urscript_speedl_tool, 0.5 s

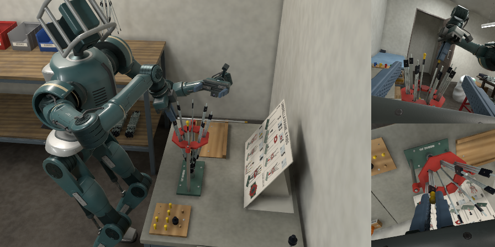R -63 790 1163, 31 94 15, 10 -19 98, 10. L 77 804 1361, -42 -23 -88, -90 -1 43, 100. Base. Camera 1149, -1 58 82, 100 2 0

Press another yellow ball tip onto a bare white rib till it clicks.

speedl(in_tool([-0.001, -0.001, -0.025, 0.00, 0.01, 0.00]), a=5) # right
rq_move(197) # right
speedl(in_tool([0.000, 0.000, 0.000, 0.00, 0.00, 0.00]), a=5) # left
rq_move(23) # left
set_base([0.000, 0.000, 0.000])
